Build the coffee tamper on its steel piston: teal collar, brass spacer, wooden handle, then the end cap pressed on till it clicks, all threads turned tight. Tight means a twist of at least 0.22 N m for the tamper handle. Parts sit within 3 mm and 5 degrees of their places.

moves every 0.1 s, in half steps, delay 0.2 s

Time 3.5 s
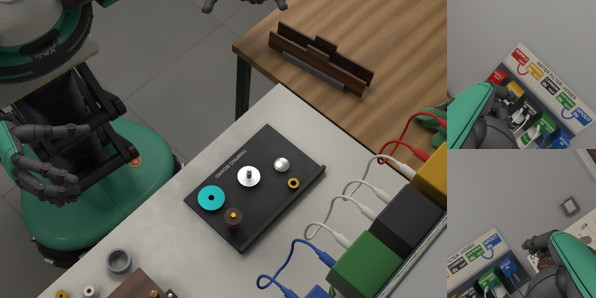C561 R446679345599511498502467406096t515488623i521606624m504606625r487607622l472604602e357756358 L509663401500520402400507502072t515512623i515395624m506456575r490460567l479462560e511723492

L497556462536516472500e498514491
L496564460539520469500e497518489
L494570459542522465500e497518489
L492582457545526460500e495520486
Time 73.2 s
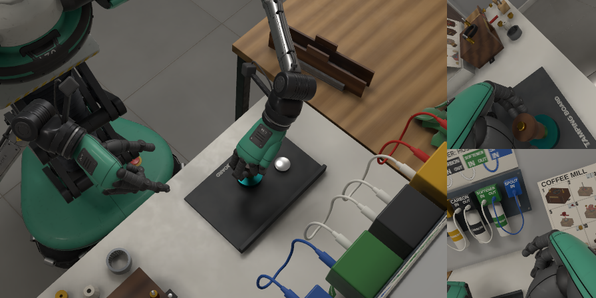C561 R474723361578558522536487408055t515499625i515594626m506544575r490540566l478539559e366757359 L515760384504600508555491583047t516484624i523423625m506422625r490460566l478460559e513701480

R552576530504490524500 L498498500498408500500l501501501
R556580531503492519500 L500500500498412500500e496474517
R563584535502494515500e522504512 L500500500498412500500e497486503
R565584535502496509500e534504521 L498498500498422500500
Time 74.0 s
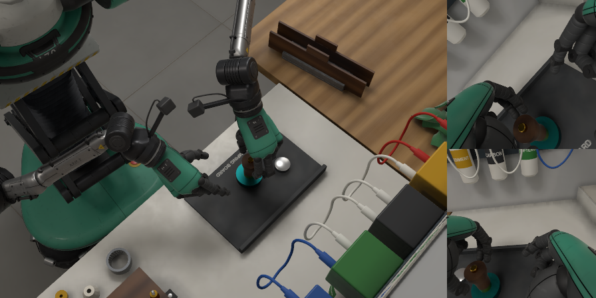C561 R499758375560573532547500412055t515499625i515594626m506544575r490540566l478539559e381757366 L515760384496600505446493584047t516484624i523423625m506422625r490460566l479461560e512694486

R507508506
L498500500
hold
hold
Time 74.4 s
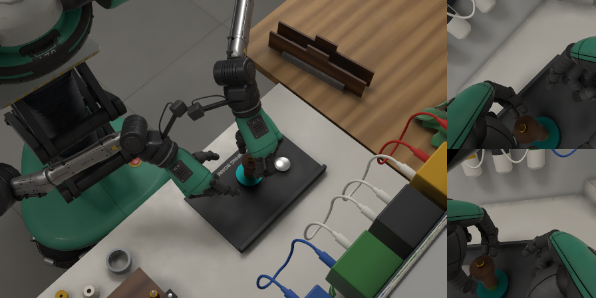C561 R502761377560573532547500412055t515499625i515594626m506544575r490540566l478539559e383758367 L515759384496600505445493583047t516484624i523423625m506422625r490460566l479461560e512694486

R509510504
R524524512
R532536519
R536540520
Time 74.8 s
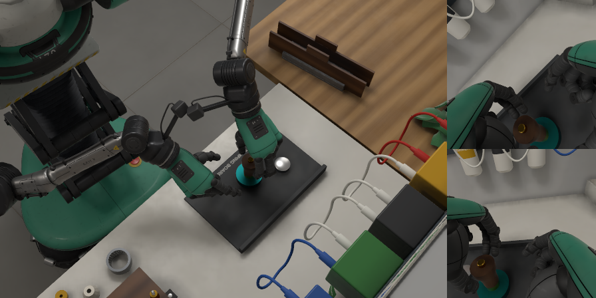C561 R504764378560573532547500412055t515499625i515594626m506544575r490540566l478539559e384759369 L514760384496600506445493583047t516484624i523423625m506422625r490460566l479461560e512694486

R536540522
R534536519
R527528515500502500500
R520520511
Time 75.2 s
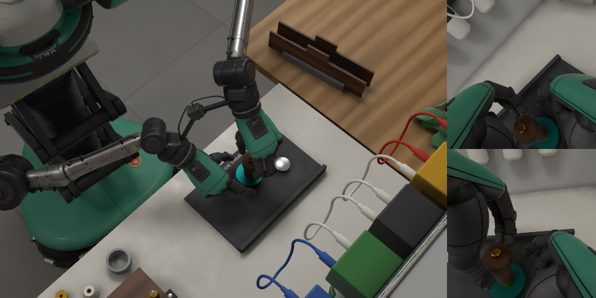C561 R512773382560573532547500412055t515499625i515594626m506544575r490540566l478539559e389760374 L515760384496600506445493583047t516484624i523423625m506422625r490460566l479461560e512694486

R511512507e508496502
hold
hold
hold
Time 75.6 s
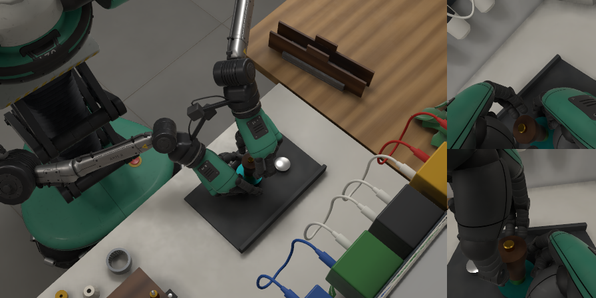C561 R515776384560573532546500411055t515499625i515594626m506544575r490540566l478539559e392759376 L515760384496600506445493583047t516484624i523423625m506422625r490460566l479461560e512694486

Rt500502500i500497500 Lt499496500i500503500m500503500
Rt500508500i500491500 Lt499491500i500509500m501509500
Rt500510500i500489500 Lt500488500i500511500m501511500
Rt500510500i500489500 Lt500489500i500510500m500510500
Rt500510500i500491500 Lt501492498i500502499m499501499r500500499l500500499
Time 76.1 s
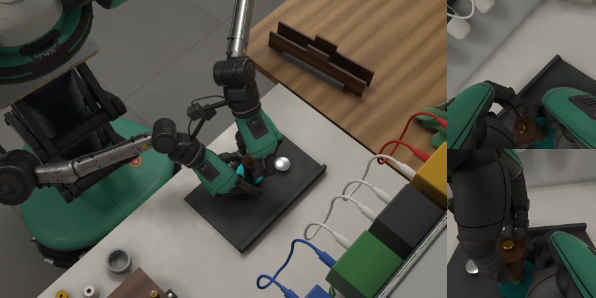C561 R515776384561573532546500411047t515504625i515588626m506544575r490540566l478539559e392759376 L515760384496600506445493583035t515479624i523429625m506428625r490460566l479461560e512694486

Rt500508500i500500499 Lt502476493i499509497m499508496r500500497l500500498
Rt500501500i500496500m500500499 Lt504463485i498516495m499514493l501500497
Rt500507499i501488499m500500497r500500497l501500498 Lt504464485i498518494m500516493r500500497
Rt500513498i501481498 Lt505462484i497522493m500519492r500500497l501499497
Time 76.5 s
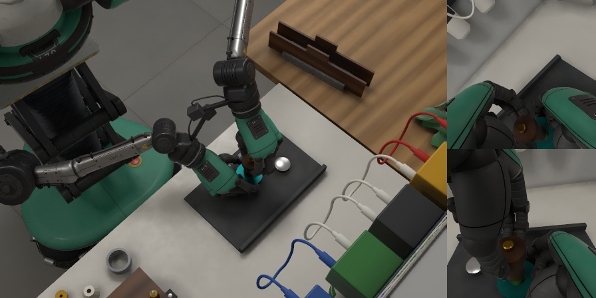C561 R515775384561573532546500411036t515512625i515583625m506544575r490540566l478539559e392759376 L514760384496600506445493583030t515476624i524430625m506431625r490460564l479461558e512694486

Rm500500497r500500497l501500497 Lr500500497
Rt500517498i502480497m500500497r500500497 L500500500r500500497l500500498
Rm500500497l501500498 L500504500m499519493r500500497l500500498
Rm500500497r500500497l500500498 L500508500500502500500
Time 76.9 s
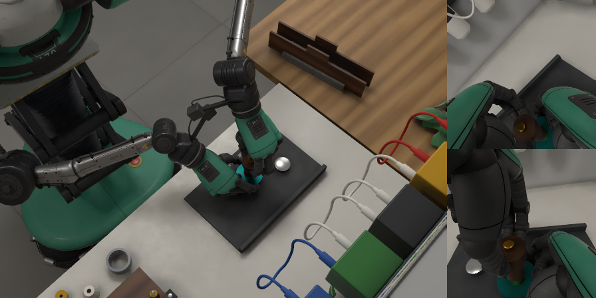C561 R515775384561573532546500411034t516513624i515580625m506544571r490540563l479539557e392759376 L515760384496600506445493583029t515475624i524430625m506431624r490460561l479460555e512694486

Rm500500497l500500498 L500510500500508500500r500499498l500499498
Rm500500497r500501497l500500498 L500512500502516500500
L500512500502526500500
Rm500500497r500501498l500501498 L500512500502534500500t503461483m500517493r499499499l500499499
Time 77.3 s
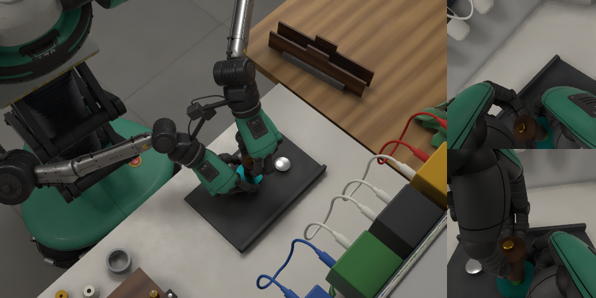C561 R515775384561573532546500411034t515513625i516580626m506544567r490540560l479539554e392759376 L514760384496600505448494585029t516476624i524431625m506432624r491460558l479460552e512695487

L498512500500540500500
L496512499500544500500
Rm500501499r500501499l500501499 L496512501502542500500t498461483m500515494r500499499
L496512501502538500500
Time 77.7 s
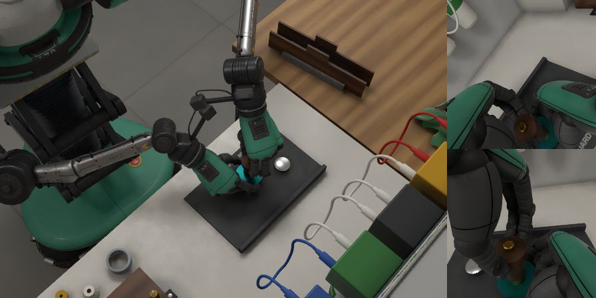C561 R515775383561573531546500411034t516513625i515580625m506544564r490541557l478540552e392759376 L515760384498600506471494595029t521476624i523430625m505434624r490459557l478459551e512697488

L496512501500530502500t494461484r500498499
Rr500501499 L496512501500522502500
hold
L496512501502506500500t492462483
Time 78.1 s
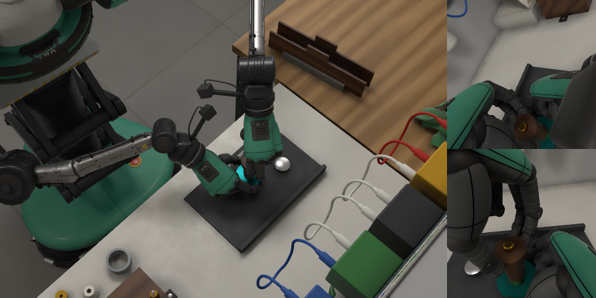C561 R515775383561573531545500411035t517513625i515580625m506545563r490542556l478541551e392759376 L515760384500600506493494600028t522475624i523430625m505434624r490457556l478459551e512699489

hold
Rt497516497l500501500
Rt498511499i501487499 Lt497474492i499514497m501509497
Rt499502500i500497500l500499500 Lt498494499i500503499m500502499
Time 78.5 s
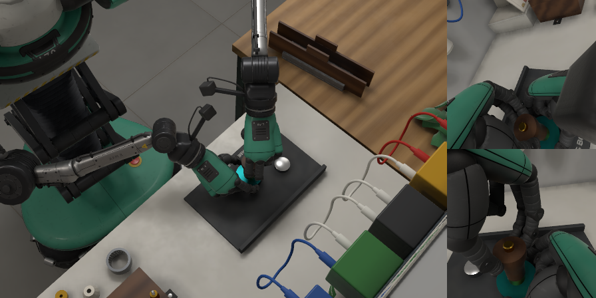C561 R515775383561573531545500411035t517513625i515580625m506545563r490543556l478541551e392759376 L515760384500600506496494600029t521476624i523430625m505434624r490457556l478459551e512699488

Rt500499500i500501500l500499500 Lt500501500i500499500m500499500
Rt500499500 Lt499501500i500499500
Rt501498500i501501500 Lt500501500i500498500m500498500
Rt500497500i500501500 L498500501t500502500i500497500m500498500
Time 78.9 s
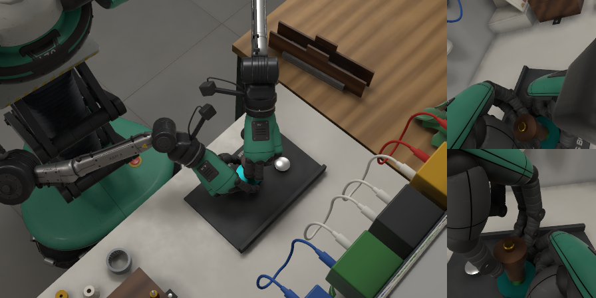C561 R515776384561573531546500411037t517512625i514582625m506545563r490543556l478541551e392759376 L515761384500600507497493600032t521478624i523429625m505432624r490457556l478459551e512699488

Rt500493500i501506500m500499503r500499502l501500501 Lt498507500i500493500m500493500r500501502l500501502
Rt499489500i501513500m500499507r500497503l501498503 Lt496507500m501492501r500500504l501503503
Rt498491500i500510500m500498507r500498506l501499505 Lt496504500i501497500r500501503l500502505
Rm500500506r500499504l500499503 Lt496501500i501500500r500503504
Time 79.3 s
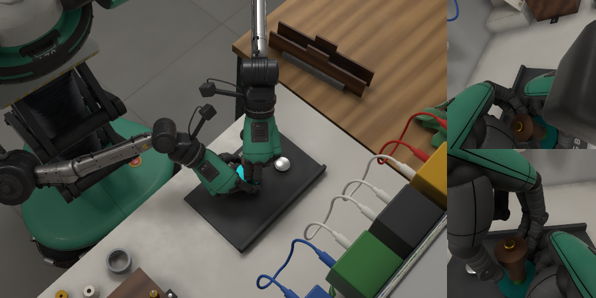C561 R515775384561573532546500411044t517506625i515587625m506544565r490542557l478541552e392759376 L514761384500600507497493600042t520482624i523424625m505427625r490458557l478459552e512699488

Rm500500504r500500503l500500502 Lt498499500m501499500r500502504l500500502
Ri500499500m500500503r500500502l500500502 Lt498499500r500502504l501500502
Rm500500502r500500502 Lr500500502
Rr500500502l501500502 Lr500500502l501500502
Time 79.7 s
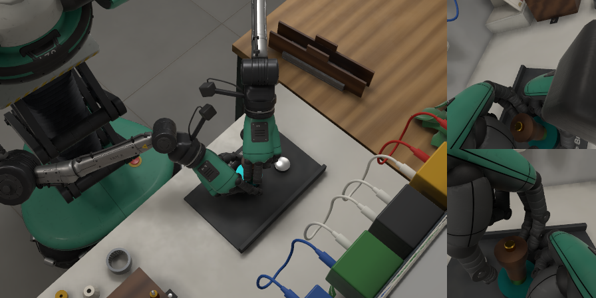C561 R515775384560573532546500411055t515499625i515595625m506543573r490540562l478539556e392759376 L514761384500600507497493600047t516484624i524422625m506423625r490460563l478461557e512699488

R497494497r500500502 L501494502e499488498
R482478491r500500502l500500502 L505476503r500500502e498484501
R465458483 L517462506498496500500l500500501e498490510
R447438472l500500501 L547472518494488499500
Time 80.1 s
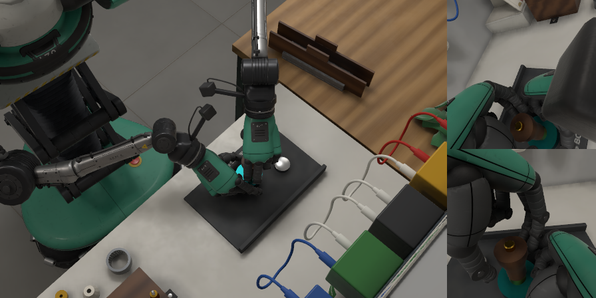C561 R514774383560573532546500411055t515499625i515594625m506543574r490540565l479539558e390759375 L515760384500600507497493600046t515484624i524422625m506423625r490460565l479461559e512697489

R437420465 L574488527492484500500
R427410461498500500500 L581510531492484500500
R425406460499500496500 L570526526494486499500
R425402460500502494500e456482456 L543536517
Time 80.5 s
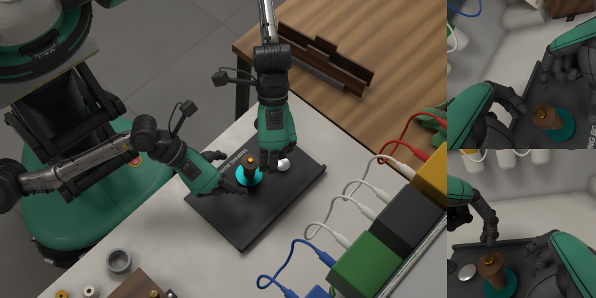C561 R502760377561573531546500411054t515499625i515594625m506543574r490540566l478539559e382758367 L526756388499600502489497599046t515484624i524422625m506423625r490460566l479461559e512699494

R426400458499504489500e457480458 L520532509
R426398458497506487500e457482464 L507520504
R427398461498506485500e460482471 L502504500498500500500
R429398461498506483500e461480474
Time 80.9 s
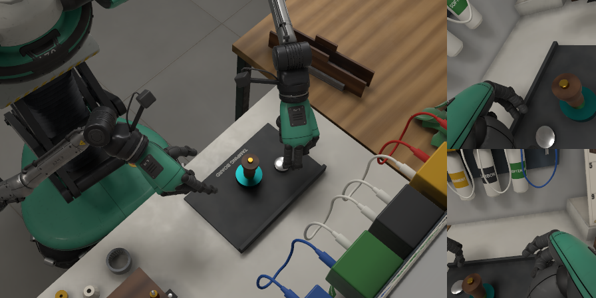C561 R486739368567569528543495410054t515499625i515594625m506543574r490540566l478539559e373754359 L535763391500600501484499599046t515484624i524422625m506423625r490460566l479461559e512702496

R430398459497508481500e463480474
R432398460497508481500e467480477
R432398460497508481500e471476478
R432396460497508481500
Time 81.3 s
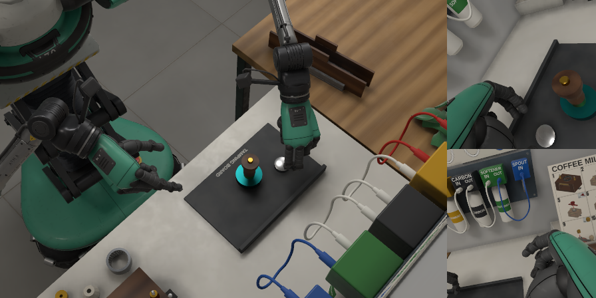C561 R471717360577560523537488408054t515499625i515594625m506543574r490540566l478539559e365750353 L535763391500600500484500599046t515484624i524422625m506423625r490460566l479461559e512702496

R431400462497506481500
R437406465496506483500
R444418467498506485500
R459438475499506487500
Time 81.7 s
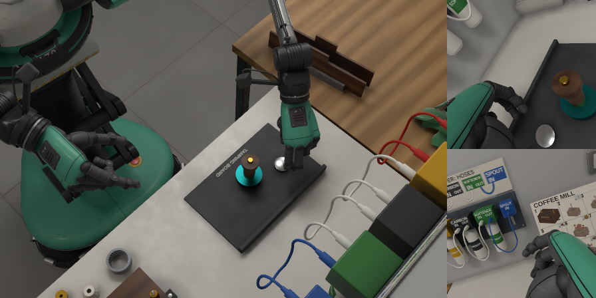C561 R457695351585549517530481406054t515499625i515594625m506543574r490540566l478539559e359745349 L535763391500600500484500599046t515484624i524422625m506423625r490460566l479461559e512702496

R473460485498504491500
R489482493
hold
R500500500 L500500500
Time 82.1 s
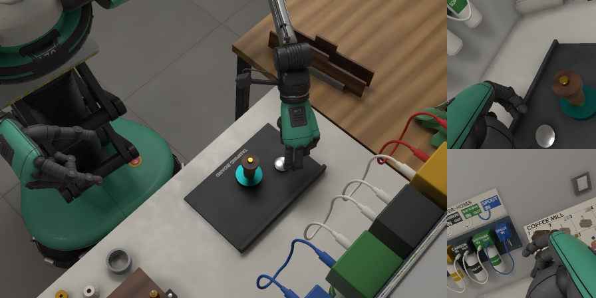C561 R449683346590542513525477406054t515499625i515594625m506543574r490540566l478539559e358742348 L535763391500600500484500599046t515484624i524422625m506423625r490460566l479461559e512702496

hold
L498506501t500504500i500496500m500496500
L495524503t500505500i500495500m500495500
L493544502e501502496
L496554501
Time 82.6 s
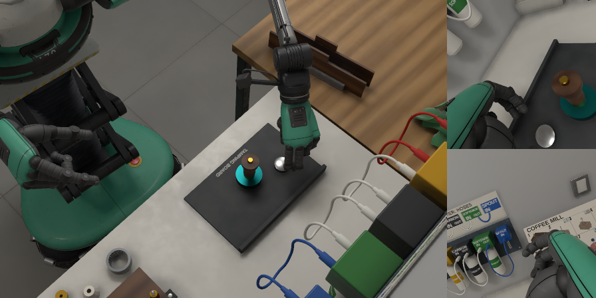C561 R449683346590542513525477406054t515499625i515594625m506543574r490540566l478539559e358742348 L534764391500600500484500599050t515486624i524420625m506420625r490460566l479461559e512703496

L498550500
L498542501
L500526502
hold
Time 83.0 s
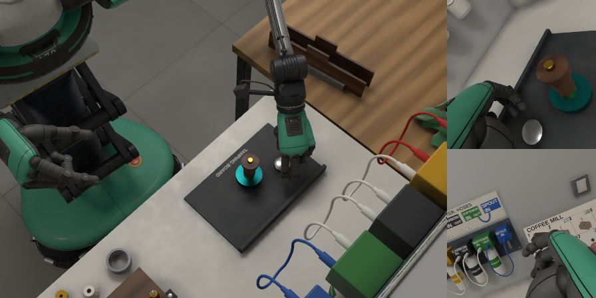C561 R449683346590542513525477406054t515499625i515594625m506543574r490540566l478539559e358742348 L534775391500600500484500599056t515488624i524418625m506418625r490460566l479461559e512704494

L500502500
hold
hold
Lt500495500i500504500m500504500
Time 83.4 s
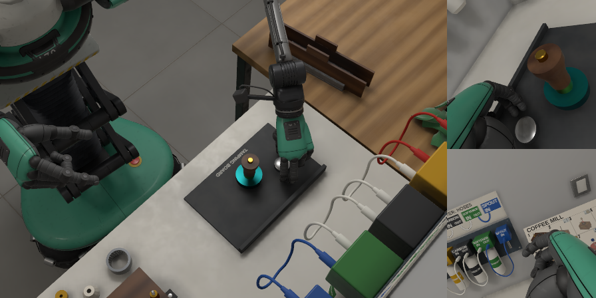C561 R449683346590542513525477406054t515499625i515594625m506543574r490540566l478539559e358742348 L534777391500600500484500599056t515489624i524418625m506418625r490460566l479461559e512705494

Lt500489500i500510500m500509500
Lt500487500i500512500m500512500
Lt500488500i500512500m500512500
Lt500490500i500505500m500505500
Lt500495500i500505500m500505500
Lt501497499i499502500m500501500
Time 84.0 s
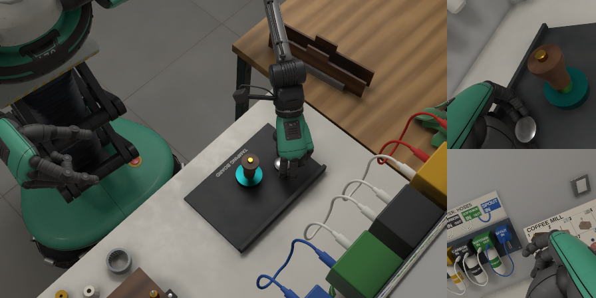C561 R449683347590542513525477406054t515499625i515594625m506543574r490540566l478539559e358742348 L534777391500600500484500599033t515479625i524431625m506431625r490460566l479461559e512705494

Lt501488497i499506498m500505498r500499498l500499499
Lt502479495i499509498m499508497r500500497l501500497
Lt502475493i499511497m499509496r500500497l501500497
L500496500r500500497l501500497
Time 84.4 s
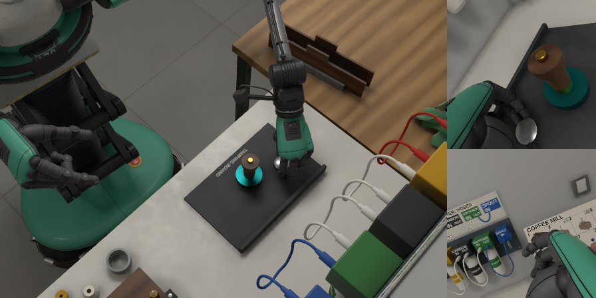C561 R449683346590542513525477406054t515499625i515594625m506543574r490540566l478539559e358742348 L534777391500600500484500599030t515479625i524433625m506433625r490460565l479461559e512705494

L500478500i498512497m500510497r500500497
L500452500r500500497l500500498
R500498502 L498430500r500500497l500500498
L493422494
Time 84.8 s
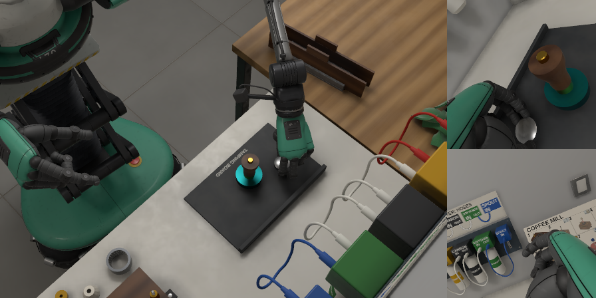C561 R449683346590542513525477406054t515499625i515594625m506543574r490540566l478539559e358742348 L534774391500600500484500599028t515476624i524433625m506433625r490460561l479461555e512704495

L479428484m500511496r500499497l500499498e499476496
L464438472e500472485
L450456460
L445470457m500510496r499499499l500499499
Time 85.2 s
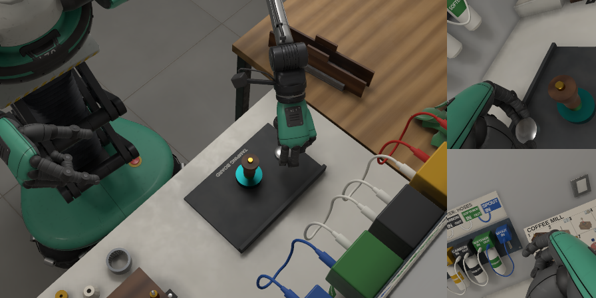C561 R449683347590542513525477406054t515499625i515594625m506543574r490540566l478539559e358742348 L531759389500600500484500599028t515477624i524433626m506434625r491460558l479460553e512699495

L451482465
L467486475
L485492488t502478494r500499499l500499499
L495496497
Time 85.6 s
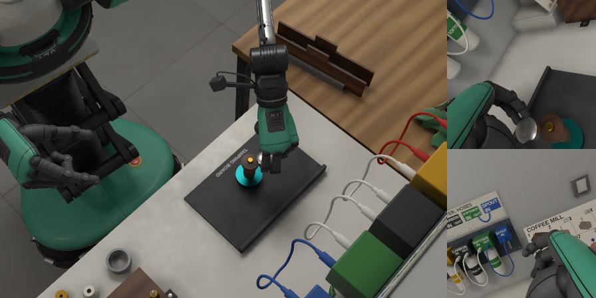C561 R449683346590542513525477406054t515499625i515594625m506543574r490540566l478539559e358742348 L520753381500600500484500599028t515477624i524433626m506434625r490459557l478459552e512696489

hold
L500500502
L497500503
L485502511
